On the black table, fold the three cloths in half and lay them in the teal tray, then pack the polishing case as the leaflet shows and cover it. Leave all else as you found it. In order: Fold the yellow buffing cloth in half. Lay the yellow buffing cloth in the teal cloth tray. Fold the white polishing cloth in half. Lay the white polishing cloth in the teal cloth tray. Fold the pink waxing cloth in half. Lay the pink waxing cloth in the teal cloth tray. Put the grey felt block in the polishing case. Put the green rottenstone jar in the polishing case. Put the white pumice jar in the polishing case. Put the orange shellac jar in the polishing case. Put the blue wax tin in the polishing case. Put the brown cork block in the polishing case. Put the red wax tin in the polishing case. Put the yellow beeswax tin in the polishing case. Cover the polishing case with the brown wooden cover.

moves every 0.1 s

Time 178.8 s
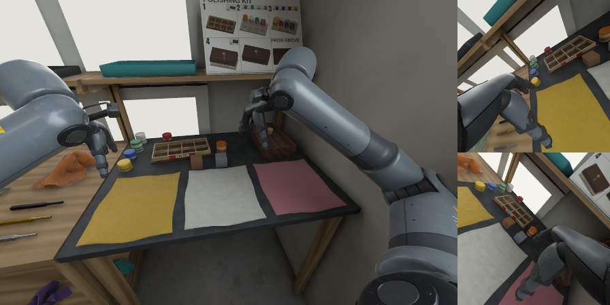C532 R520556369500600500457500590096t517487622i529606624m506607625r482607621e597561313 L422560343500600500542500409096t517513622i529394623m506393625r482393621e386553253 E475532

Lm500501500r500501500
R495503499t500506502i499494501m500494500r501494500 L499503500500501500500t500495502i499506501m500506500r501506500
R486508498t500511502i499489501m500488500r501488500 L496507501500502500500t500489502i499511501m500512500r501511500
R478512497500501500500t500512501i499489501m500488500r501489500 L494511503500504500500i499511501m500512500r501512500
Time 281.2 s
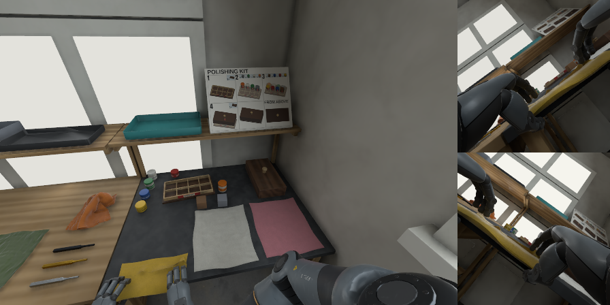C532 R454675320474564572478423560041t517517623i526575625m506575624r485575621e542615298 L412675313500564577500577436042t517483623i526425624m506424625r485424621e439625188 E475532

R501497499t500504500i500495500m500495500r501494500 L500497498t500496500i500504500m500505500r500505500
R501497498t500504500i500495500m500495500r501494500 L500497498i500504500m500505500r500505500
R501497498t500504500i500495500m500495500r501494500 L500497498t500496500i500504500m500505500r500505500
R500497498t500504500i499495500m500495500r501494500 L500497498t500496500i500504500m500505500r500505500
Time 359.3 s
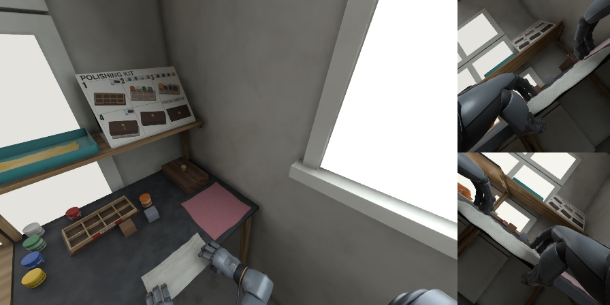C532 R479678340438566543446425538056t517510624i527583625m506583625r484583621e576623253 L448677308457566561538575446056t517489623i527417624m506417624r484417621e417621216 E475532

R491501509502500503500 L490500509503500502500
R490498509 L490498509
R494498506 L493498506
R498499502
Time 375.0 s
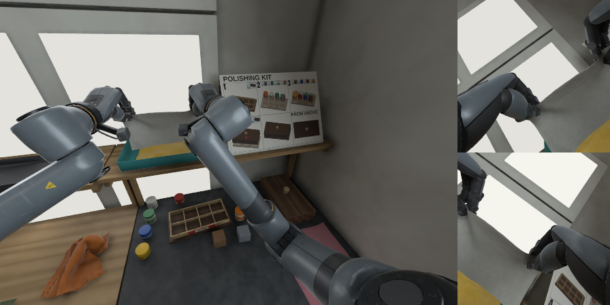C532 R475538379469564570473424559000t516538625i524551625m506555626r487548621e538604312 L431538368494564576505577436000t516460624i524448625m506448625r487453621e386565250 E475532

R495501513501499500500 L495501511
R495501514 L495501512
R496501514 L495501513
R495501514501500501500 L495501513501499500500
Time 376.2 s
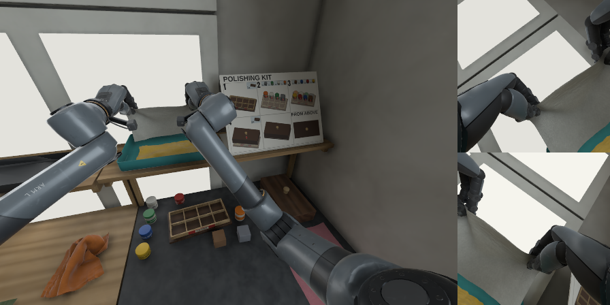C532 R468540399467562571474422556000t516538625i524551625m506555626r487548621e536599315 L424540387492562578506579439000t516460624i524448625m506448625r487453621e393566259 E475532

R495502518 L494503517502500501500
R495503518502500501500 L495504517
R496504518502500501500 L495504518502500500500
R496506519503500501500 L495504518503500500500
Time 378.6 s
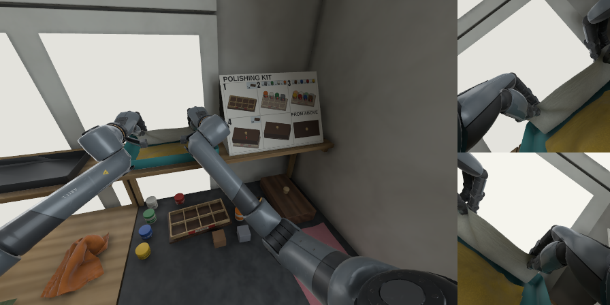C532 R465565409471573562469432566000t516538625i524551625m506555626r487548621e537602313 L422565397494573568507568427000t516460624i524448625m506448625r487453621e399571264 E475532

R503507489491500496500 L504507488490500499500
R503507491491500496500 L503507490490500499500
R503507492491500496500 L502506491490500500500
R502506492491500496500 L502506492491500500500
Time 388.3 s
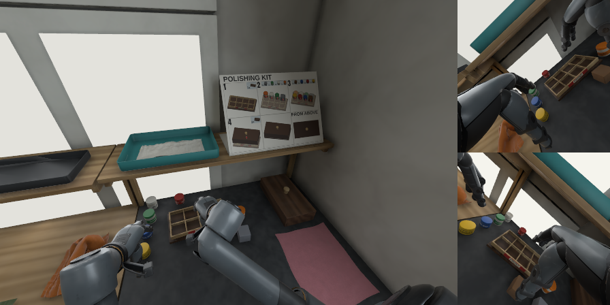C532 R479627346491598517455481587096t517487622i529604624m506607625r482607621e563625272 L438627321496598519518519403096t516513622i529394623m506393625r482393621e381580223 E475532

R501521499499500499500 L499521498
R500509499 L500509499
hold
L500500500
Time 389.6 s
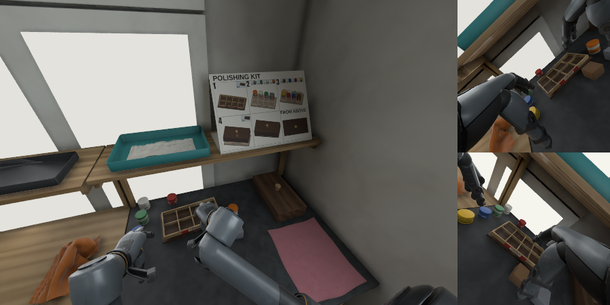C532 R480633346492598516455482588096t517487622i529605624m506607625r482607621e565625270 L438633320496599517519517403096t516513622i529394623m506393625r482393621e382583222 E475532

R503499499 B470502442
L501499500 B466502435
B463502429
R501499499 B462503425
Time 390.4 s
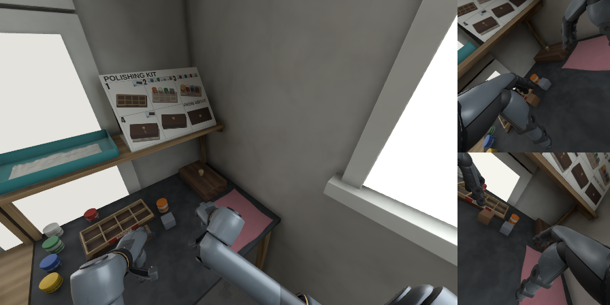C532 R480633346492598516455482588096t517487622i529605624m506607625r482607621e564625270 L438633321496598517519517403096t516513622i529394623m506393625r482393621e382583223 E475532

B467502436
L499500500 B471502446
B476501454
R498501501 L498501500 B481501464
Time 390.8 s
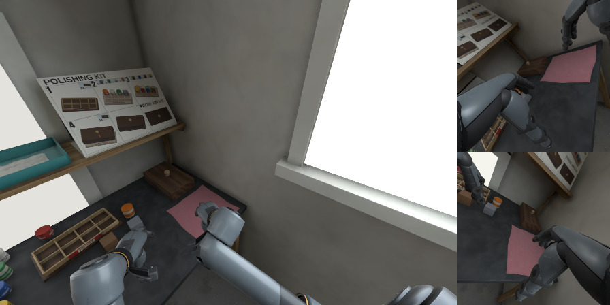C532 R480633346492598516455482588096t517487622i529605624m506607625r482607621e564625271 L438633321496598517519518403096t516513622i529394623m506393625r482393621e381583223 E475532

R498500500 B487501476
R498500500 L498500500 B494501488
hold
L498501501500500499500
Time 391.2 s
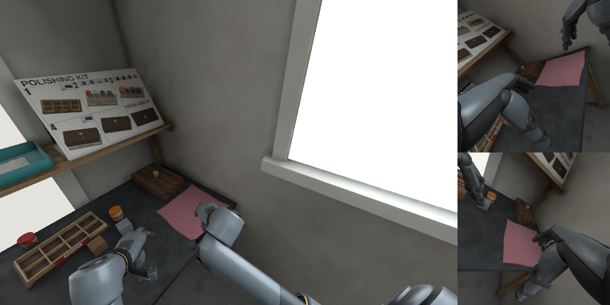C532 R480633346492598516455482588096t517487622i529605624m506607625r482607621e564626271 L438633321496598517519518403096t516513622i529394623m506393625r482393621e381583223 E475532

R498501501499500500500
hold
R501499499
hold
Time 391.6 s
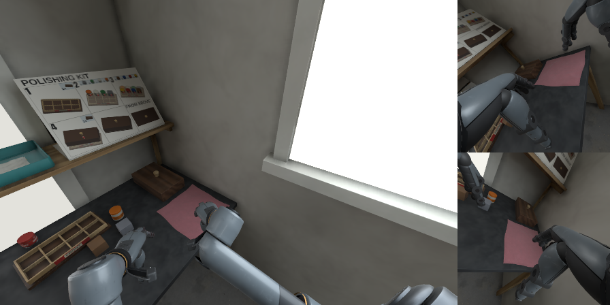C532 R479633346492598515455483588096t517487622i529605624m506607625r482607621e564626271 L438633321497598517519517403096t516513622i529394623m506393625r482393621e382583222 E475532

hold
hold
B500500500
hold
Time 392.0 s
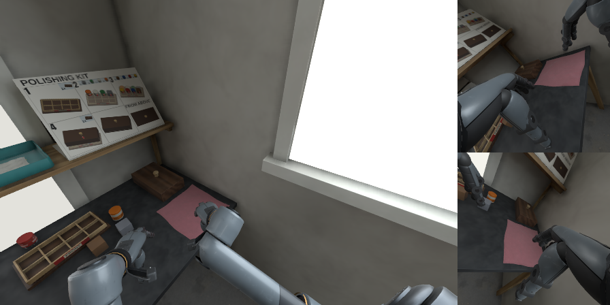C532 R480633346492598515455483588096t517487622i529605624m506607625r482607621e564625270 L438633321497598517519517403096t516513622i529394623m506393625r482393621e382583222 E475532

hold
hold
hold
hold
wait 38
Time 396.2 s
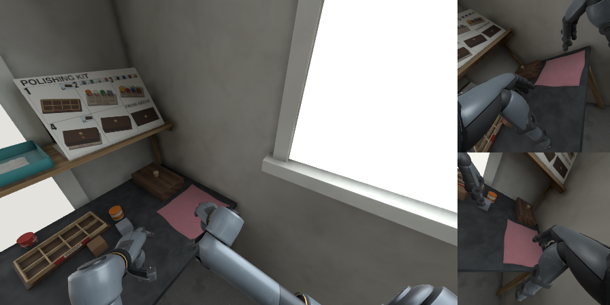C532 R480633346492598515455483588096t517487622i529605624m506607625r482607621e564626271 L438633321497598517519517403096t516513622i529394623m506393625r482393621e382583222 E475532

R504501509 L506501507
R507503519500501499500 L513503515499499500500
R509505526 L517505520
R510507529500501500500 L518506522498500501500
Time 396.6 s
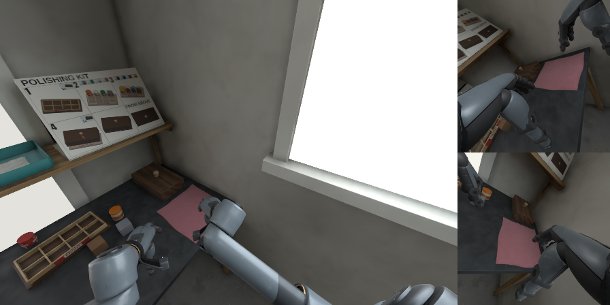C532 R482634354493599515456483588096t517487622i529605624m506607625r482607621e564625274 L443634327496599516520516403096t516513622i529394623m506393625r482393621e385587229 E475532

R511508529500502500500 L518507523498499501500
R511508529500502499500 L519507523e516508529
R511510529 L519510522499499500500
R511513529501501499500 L519512522
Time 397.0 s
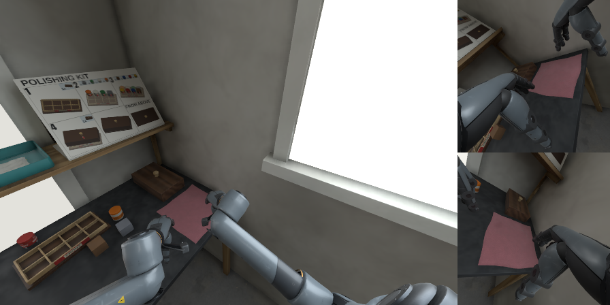C532 R487639367494599515458484589096t517487622i529605624m506607625r482607621e564623279 L451638337495599513521514403096t516513622i529394623m506393625r482393621e392591241 E475532

R511515529501501499500 L519513523499499500500
R510515528500502499500 L518515522
R509516525 L516516519499500500500
R509518523 L514518517499500500500
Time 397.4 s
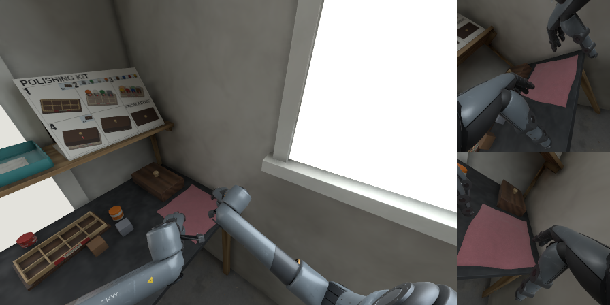C532 R491646378495599515459485590096t517487622i529605624m506607625r482607621e564622284 L458645346495599511522512403096t516513622i529394623m506393625r482393621e401595250 E475532

R508519520501501500500 L513518516
R507520518 L512519514500499501500e517504514
R506521515500501499500 L510520512
R505521512 L508521509
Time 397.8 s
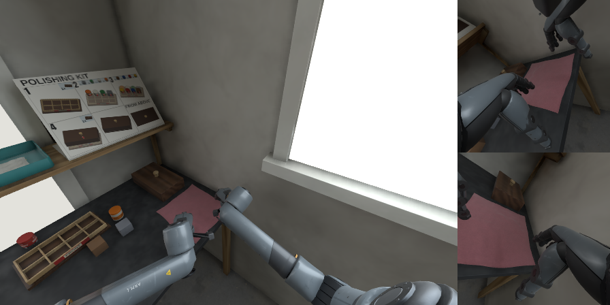C532 R494654386496599515460485590096t517487622i529605624m506607625r482607621e563621287 L463654352494599511522512403096t516513622i529394623m506393625r482393621e408597256 E475532

R503521508 L505521506499500500500
R502520506 L504520504
R501519504 L503519503
R500519502 L501519501
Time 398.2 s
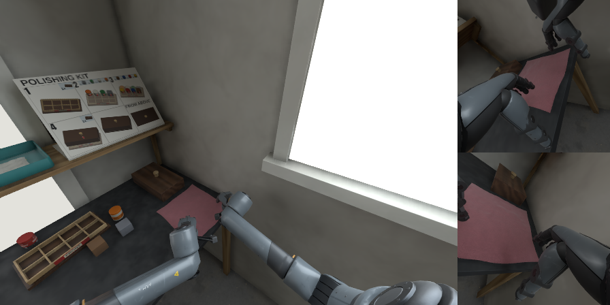C532 R495663389497599515460485590096t517487622i529605624m506607625r482607621e561621287 L465662354494599509522511403096t516513622i529394623m506393625r482393621e414600258 E475532

R500520500 L500520500
R500520499 L500520500
R500519499 L500519500e506504500
R500516500 L500517499e505502500
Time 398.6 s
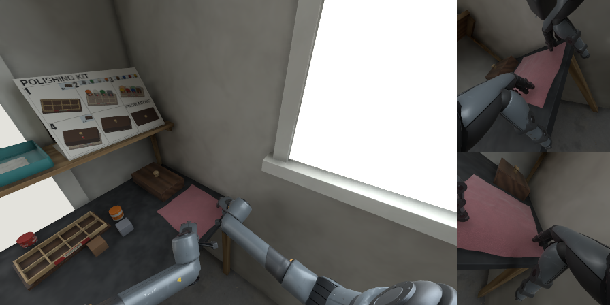C532 R495672389497599515460485590096t517487622i529605624m506607625r482607621e559621286 L465671354494599510522511403096t516513622i529394623m506393625r482393621e417602257 E475532

R500510500 L500509500
hold
L500500500
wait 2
R500500500
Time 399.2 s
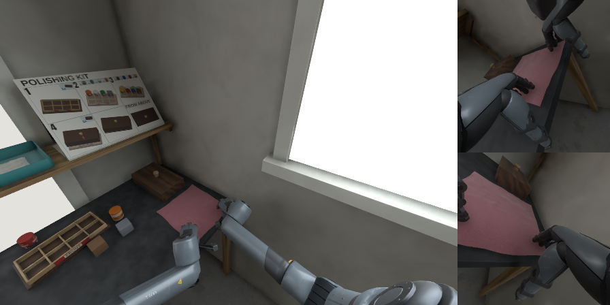C532 R495673389496599515460485590096t517487622i529605624m506607625r482607621e559622286 L465673354494599510522511403096t516513622i529394623m506393625r482393621e418603257 E475532

R500502500 L500501500
R500503500 L500503500
R500503500 L500504500
R500504500 L500504500
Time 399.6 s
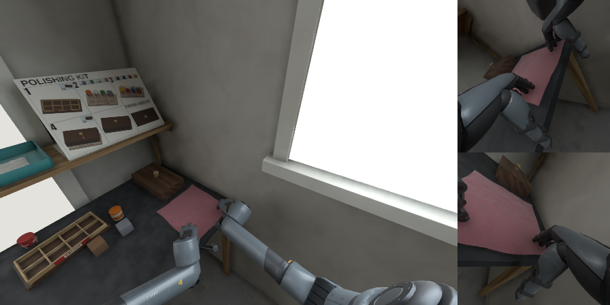C532 R495675389496599515460485590096t517487622i529605624m506607625r482607621e558622286 L465674354494599510522511403096t516513622i529394623m506393625r482393621e418603257 E475532

R500504499 L500504500
R501505499 L500504499
R500505500 L499505500
hold
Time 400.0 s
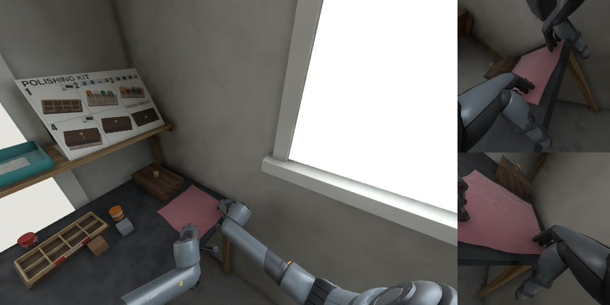C532 R495675389496599516460483590096t517487622i529605624m506608624r482607621e558622286 L465675354494599511522512403096t516513622i529394623m506392624r482393621e418604258 E475532

Lm500502500
Ri500502499
L500504500
Lm500502501
Rm500499501
R500504500i500503499
R501505498 L500504498
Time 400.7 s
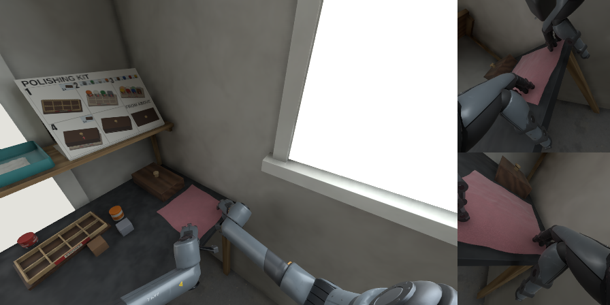C532 R495675389496599517460483590096t517487622i529606624m506608625r482607621e558622286 L465675354494599511522512403096t516513622i529394623m506392624r482393621e419604257 E475532

R501505496m500498500 L500505496m500503501
R500505494 L500505494
R500505494i500499500 L500505493m500505502
R501505493m500494501 L500505493i500502501m500507502
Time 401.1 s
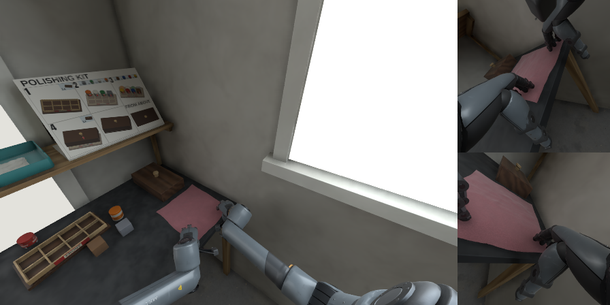C532 R495676387496599517460483590096t517487622i529608623m506611623r482607621e558623284 L465675352494599511522513403096t516513622i529391622m506387624r482393621e418605256 E475532

R501505492i500498501m500493502 L500504492m500509502
R501505492i500497501m500492502 L500505492i500504501m500511502
R501505492m500491502 L500505492m500512502
R501505492i500496501m500490502 L500506492i500504501m500512502
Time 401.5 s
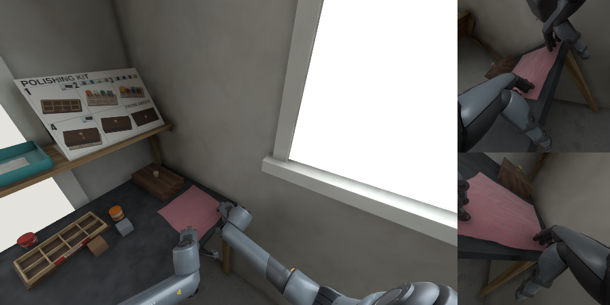C532 R495676385496598517460483590096t517487622i529608622m506611623r482607621e559623282 L465675350494599512522513403096t516513622i529394623m506390624r482393621e417605254 E475532

R501506492i500496501m500489502 L500506491m500512502
R501506492i500496502m500488503 L500506491
R501506492m500488503 L500506491m500512502
R501506492i500496501m500487502 L500506491
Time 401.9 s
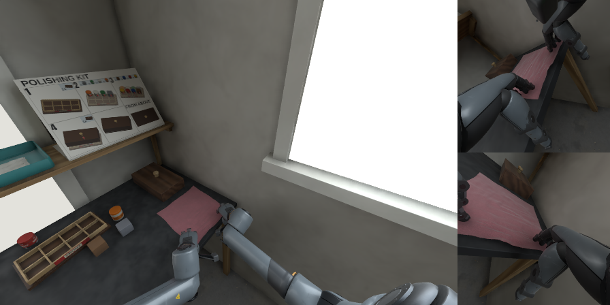C532 R495676383496598518460482590096t517487622i529607623m506610624r482607621e560624280 L466675348494599512522513403096t516513622i529395624m506392624r482393621e416606253 E475532

R502507492i500496501m500487502 L500507491
R502507491i500496501m500487502 L500507491m500511502
R502507491m500488502 L500506491
R502507491 L500506491m500512502
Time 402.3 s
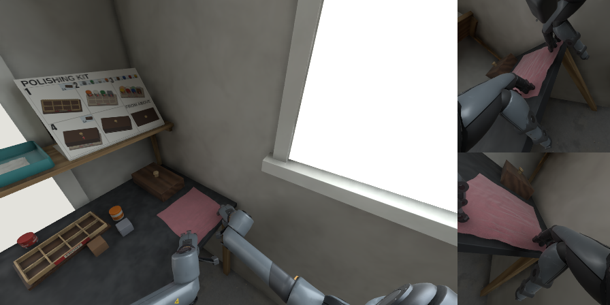C532 R495675380495598518460482590096t517487622i529604624m506607625r482607621e561624278 L466675346494599512522513403096t516513622i529396624m506393624r482393621e415606252 E475532

R502507491i500499500 L500506491i500499500
R502507491 L500507491
R502507491 L501507491
R501507491i500501500 L501506490
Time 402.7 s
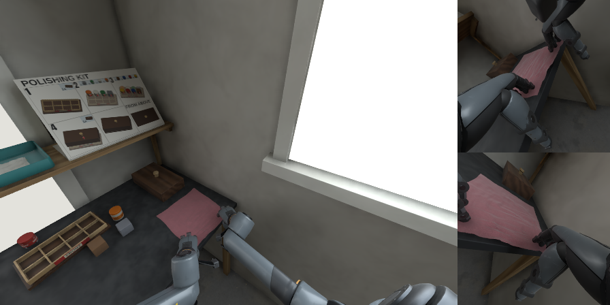C532 R496675378496598518460482590096t517487622i529604624m506607625r482607621e562625276 L466675343494599512522514403096t516513622i529394623m506391624r482393621e414607250 E475532

R501507491 L500506490
R502507491i500501499 L500506491m500513502
R502507491 L500506492
R502506492i500501499 L500506491m500514502
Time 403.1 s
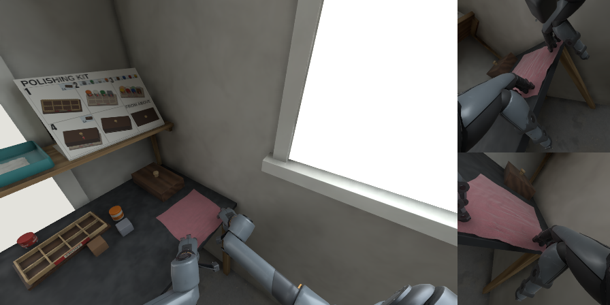C532 R496675376496598518460482590096t517487622i529604624m506607625r482607621e562625274 L466675341494599512522513403096t516513622i529394623m506391624r482393621e413607249 E475532

R502507492 L500506491
R502507491 L500506491
R502507491 L501506491
R501507491i500502499 L501506491m500515502
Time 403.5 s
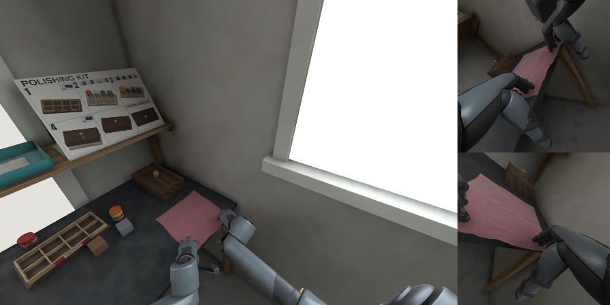C532 R496675373496598518460482590096t517487622i529605624m506607625r482607621e563625272 L467675339494599512522513403096t516513622i529394623m506391624r482393621e412608247 E475532

R501506491i500503499 L500506491
R502506491m500489501 L500506491
R502507492 L500506491
R502506492i500501500 L500506491m500516502
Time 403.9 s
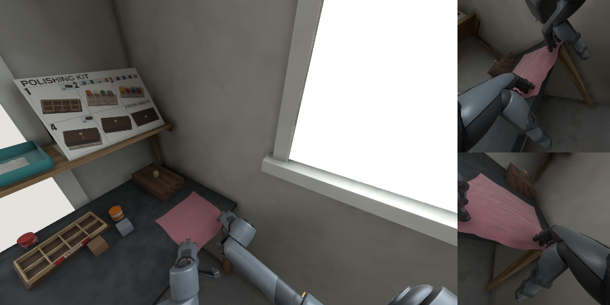C532 R497676371496598518460482590096t517487622i529607623m506609624r482607621e564626270 L467675336494599512522513403096t516513622i529394623m506392624r482393621e412608246 E475532

R501506492i500499500m500487502 L500506491
R501506494 Li500500499
L500506495
Rm500487502
hold
